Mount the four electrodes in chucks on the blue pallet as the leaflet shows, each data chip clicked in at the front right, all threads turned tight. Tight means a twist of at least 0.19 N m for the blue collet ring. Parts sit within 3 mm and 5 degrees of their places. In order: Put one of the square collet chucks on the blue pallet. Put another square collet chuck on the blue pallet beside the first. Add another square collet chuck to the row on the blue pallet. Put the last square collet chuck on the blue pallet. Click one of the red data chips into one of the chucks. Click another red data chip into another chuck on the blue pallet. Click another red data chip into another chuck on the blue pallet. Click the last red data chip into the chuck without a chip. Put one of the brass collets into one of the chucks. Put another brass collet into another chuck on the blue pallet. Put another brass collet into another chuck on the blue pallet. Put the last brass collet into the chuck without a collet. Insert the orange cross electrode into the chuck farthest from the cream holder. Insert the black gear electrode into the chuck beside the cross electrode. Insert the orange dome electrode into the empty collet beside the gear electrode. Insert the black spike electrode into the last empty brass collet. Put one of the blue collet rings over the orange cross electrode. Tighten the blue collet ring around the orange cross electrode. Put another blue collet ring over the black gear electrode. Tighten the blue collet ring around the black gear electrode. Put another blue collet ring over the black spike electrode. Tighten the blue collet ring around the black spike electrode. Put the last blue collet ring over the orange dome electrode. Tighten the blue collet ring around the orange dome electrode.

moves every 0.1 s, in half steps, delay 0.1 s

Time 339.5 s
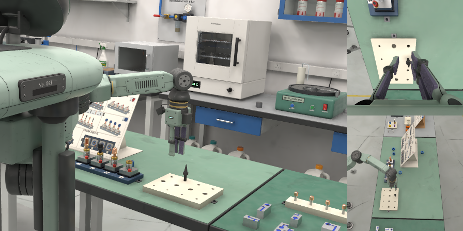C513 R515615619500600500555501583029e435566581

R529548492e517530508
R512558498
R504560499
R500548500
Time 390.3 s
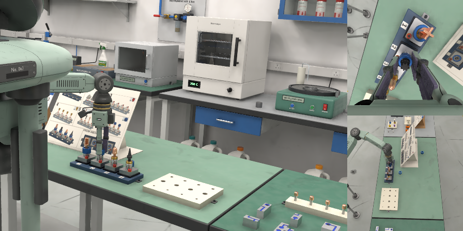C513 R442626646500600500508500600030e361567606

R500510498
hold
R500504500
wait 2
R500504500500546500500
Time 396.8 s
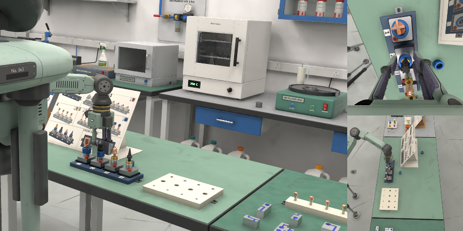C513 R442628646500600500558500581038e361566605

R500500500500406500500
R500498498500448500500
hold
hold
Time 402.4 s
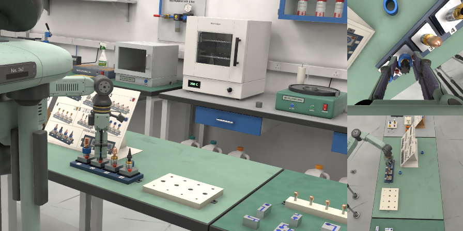C513 R442628646500600500532500405038e361571607

R500500500500388500500
R498500500500390500500e499486494
R500500500500388500500e498504500
R500500498500386500500
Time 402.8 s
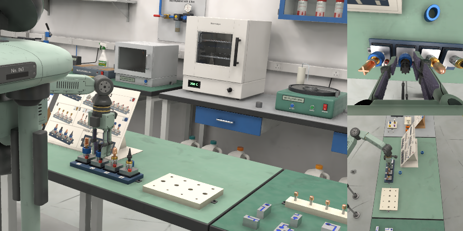C513 R442628646500600500595500470038e361567605

R500500498500388500500e500494498
R500498500500388500500e498506502
R500500500500386500500
R500500500500388500500e500502500
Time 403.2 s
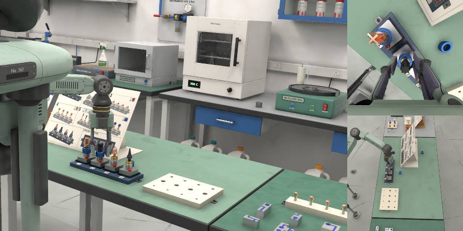C513 R442628646500600500587500550038e361566605

R500500500500388500500e500506502
R500500500500386500500
R500500500500388500500
R502500498500426500500
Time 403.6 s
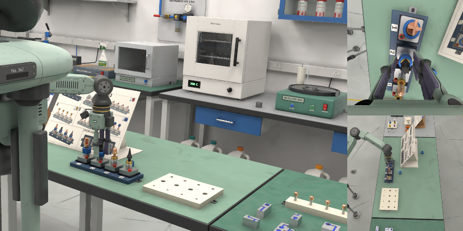C513 R442628646500600500523500597038e362563604

R500500500500468500500
R500500502500494500500
R500500500500500500483
hold
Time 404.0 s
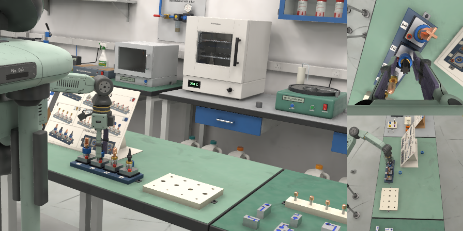C513 R442628646500600500508500600036e362562604

R500500500
hold
hold
hold
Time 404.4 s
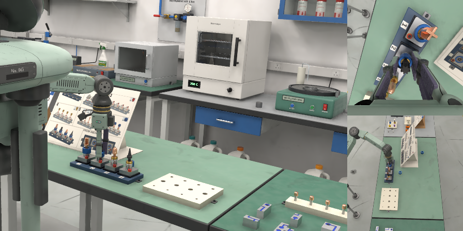C513 R442628646500600500509500600030e362562604

R500500500500502500500
R500500500500536500500
R500500500500582500500e495528509
R500500500500608500500
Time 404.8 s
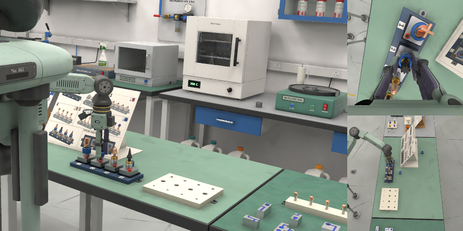C513 R442628646500600500537500593030e361565605

R500500500500612500500
R500500500500614500500
R500500500500614500500
R500500500500612500500
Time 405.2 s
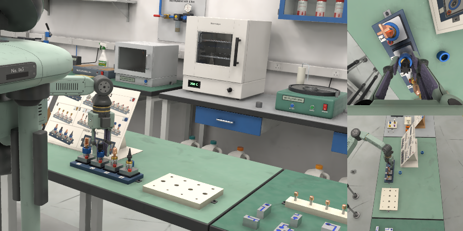C513 R442628646500600500593500536030e361571607

R500500500500614500500
R500500500500614500500e499530508
R500500500500612500500
R500500500500612500500
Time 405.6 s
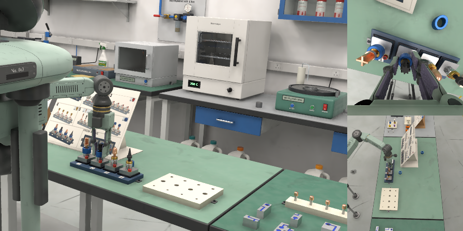C513 R442628646500600500590500455030e360577608

R500500500500614500500
R500500500500612500500
R500500500500612500500
R500500500500614500500
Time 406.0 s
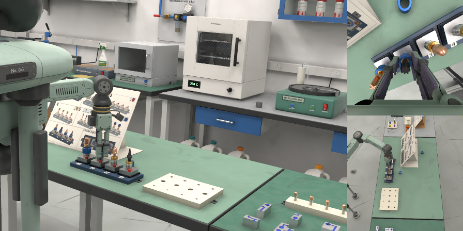C513 R442628646500600500527500404030e361581609

R500500500500614500500
R500500500500614500500e500490498
R500500500500614500500
R500500498500612500500
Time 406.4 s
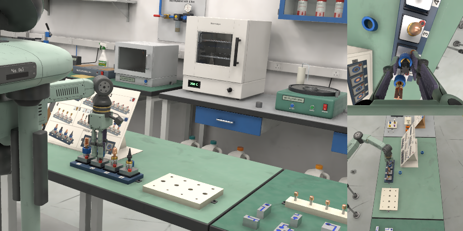C513 R442628646500600500456500410030e361581609

R500500498500614500500
R500500498500612500500e500500500
R500500498500610500500e497484496
R500500498500574500500
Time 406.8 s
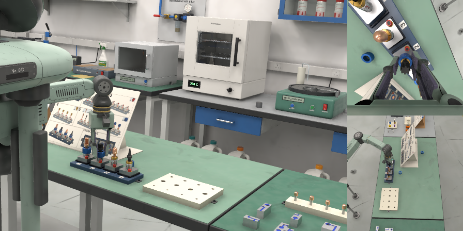C513 R442628646500600500404500473030e361583610

R500500500500530500500
hold
hold
R500500498500500500510
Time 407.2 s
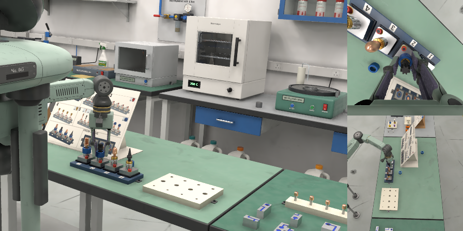C513 R442629646500600500400500496030e361581609

R500500498500500500508
hold
hold
R500500502500496500500
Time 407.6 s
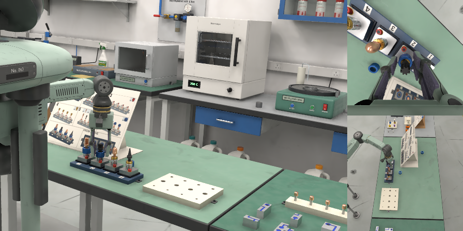C513 R442629646500600500400500496038e361581609

R500500502500462500500
R500500500500420500500
R500500500500392500500
R500500500500386500500
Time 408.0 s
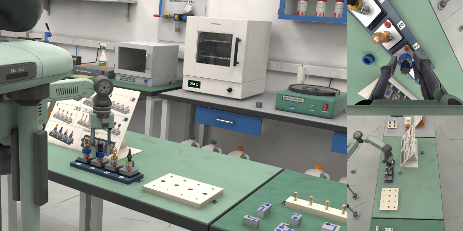C513 R442629646500600500409500459038e361580609

R500498500500386500500
R498500500500388500500
R498500500500388500500
R498500500500388500500
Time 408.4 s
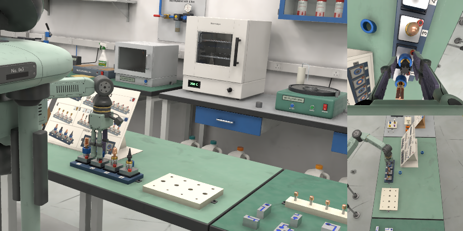C513 R442629646499600500481500402038e361573607

R500498500500390500500
R500500500500388500500
R500500500500388500500
R500500500500388500500
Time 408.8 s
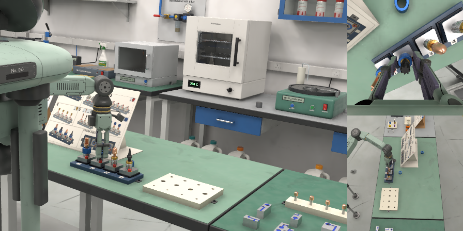C513 R442629646499600500550500414038e361569606

R500500500502386500500e498496498
R500500500502388500500
R500500500500386500500e500500500
R500498500500388500500e498508502
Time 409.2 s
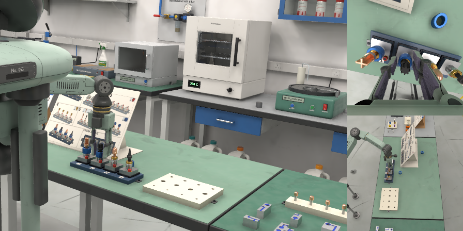C513 R442628646499600500600501491038e362566605

R500500498500390500500
R500500498500386500500e498504500
R500500500500386500500e498506502
R500502500500386500500
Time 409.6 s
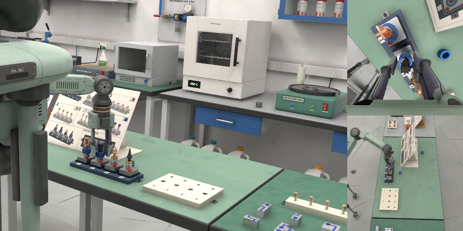C513 R442628646500600500581500558038e361566605

R500500500500386500500e498496498
R500498500500390500500e498504500
R500500500500422500500
R500500500500470500500
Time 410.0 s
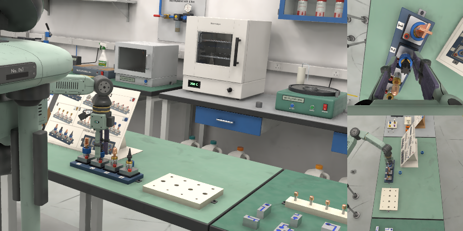C513 R442629646500600500514500599038e361566605

hold
R500500500500500500483
hold
hold
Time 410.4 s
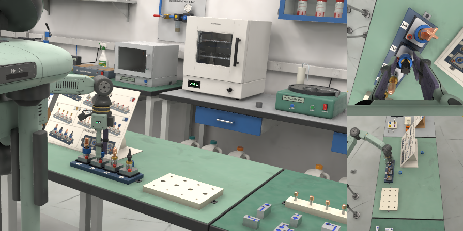C513 R442628646500600500508500600034e361565605

hold
hold
hold
R500500500500504500500
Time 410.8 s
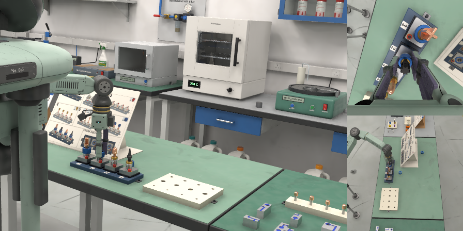C513 R442628646500600500508500600030e361565605

R500500500500538500500
R500500500500582500500
R500500500500606500500
R500500498500614500500e498536512
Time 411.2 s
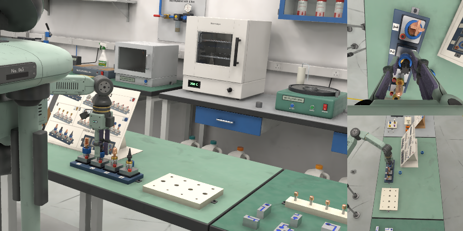C513 R442628646500600500546500589030e361567606

R500500498500612500500
R500500500498614500500
R500500500498614500500
R500500498500616500500
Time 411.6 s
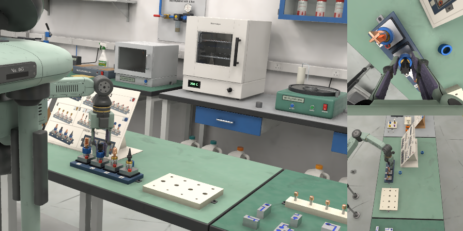C513 R442629646500600500599500515030e361575608

R500500498500612500500
R500500500500612500500
R500500500500614500500
R498500500500612500500
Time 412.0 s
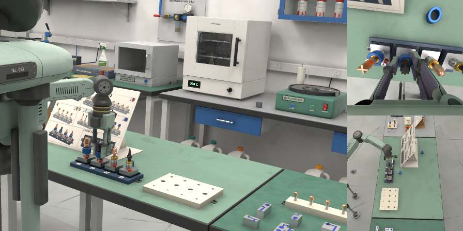C513 R442629646500600500584500446030e361579609

R498500500500614500500
R500500500500612500500
R500500500500612502500e502496500
R500500500500612500500
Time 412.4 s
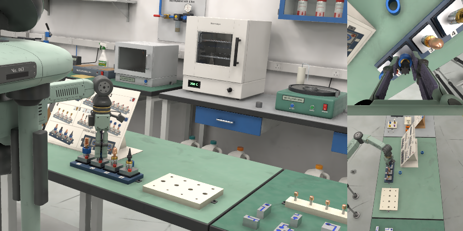C513 R442629646500600500516500401030e361582609

R500500500500612500500
R500500500500612500500
R500500500500606500500
R500500500500600500500e497484496
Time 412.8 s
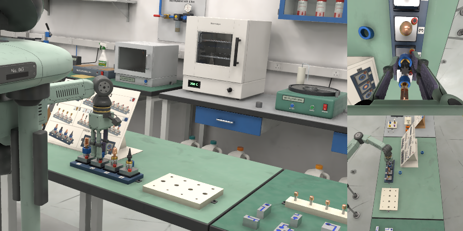C513 R442629646500600500432500427030e361584610

R500500500500584500500e497472494
R500500500500564500500
R500500500500538500500
R500500502502516500500
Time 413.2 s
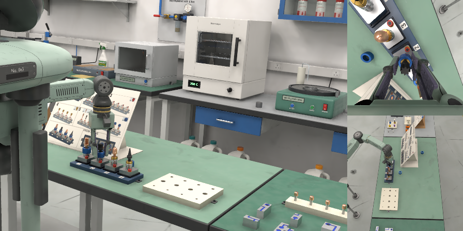C513 R442629646500600500407500464030e361581609

hold
hold
R500500502500502500516
hold
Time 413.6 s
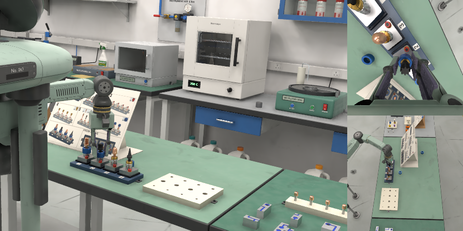C513 R442629646500600500406500467030e361581609

hold
hold
hold
hold
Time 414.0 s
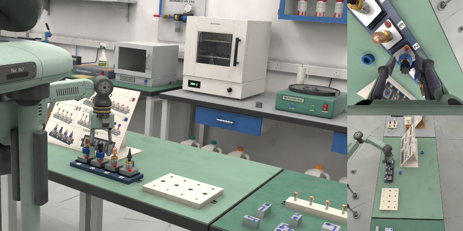C513 R442629646500600500405500468046e361581609

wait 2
R500480500
R500456500
R500434498e505458493
R502428500500498500500e510434487
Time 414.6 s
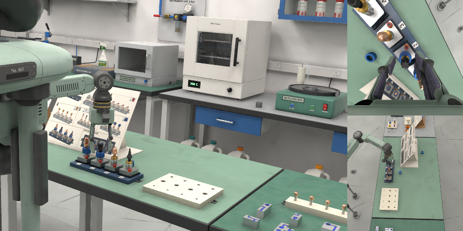C513 R442621646500600500405500468046e362576609

R517438508500484500500e523438493
R534456519500468500500
R549480527500450500500
R558500532500440500500
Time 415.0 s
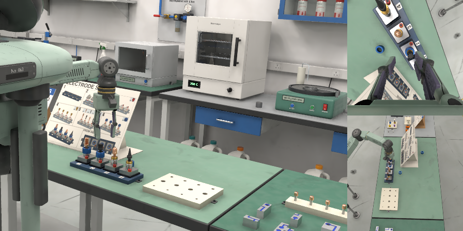C513 R447611649500600500412500452046e366567608

R560528532500438500500e559510526
R560556532502440500500e555528527
R555574529502446500500
R549576527502450498500
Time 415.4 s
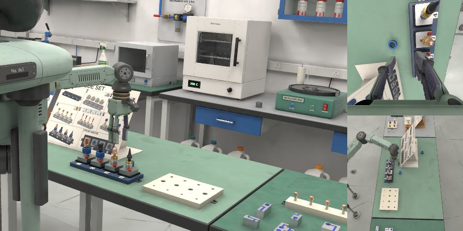C513 R461621656499600500445499416046e382570615

R540566521502458498500
R532554518502468500500
R523540513502478500500
R513530508500486498500
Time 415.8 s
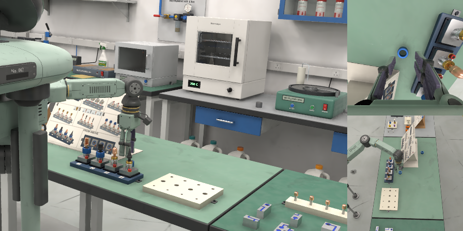C513 R468632660499600500468500405046e389575617

R506516503500494498500
hold
hold
hold
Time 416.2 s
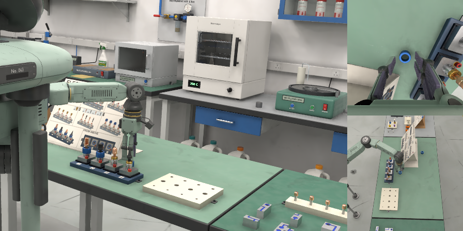C513 R469634660500600500471500404046e389576618

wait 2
R500510500
R500520500
R498526500
R498524500
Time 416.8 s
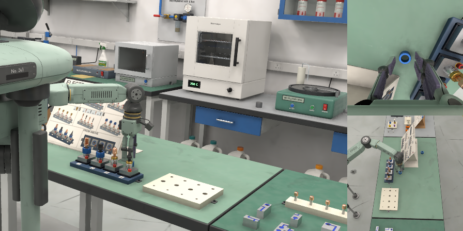C513 R469637660500600500470500404046e389578618

R500520500
R500514500
R500508500
hold
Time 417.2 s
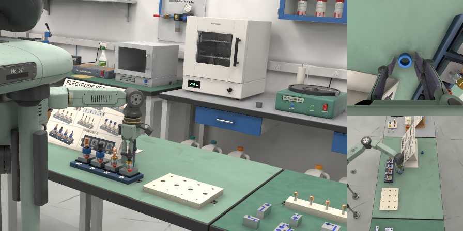C513 R469641660500600500470500404046e389579618

hold
R502500500500500500475
hold
R500500500
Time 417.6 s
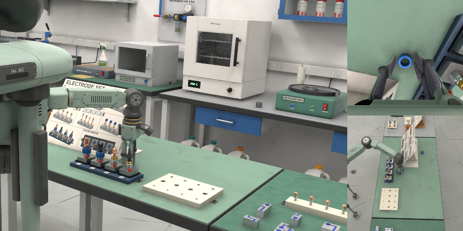C513 R469641661500600500470500404040e389579618

hold
hold
hold
hold
